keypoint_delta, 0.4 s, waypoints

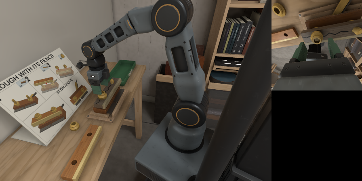R -174 423 616, 0 100 0, 26 0 97, 64. Base. Camera 580, -1 59 81, 100 2 0

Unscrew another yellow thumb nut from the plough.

R500544500500499500499499500
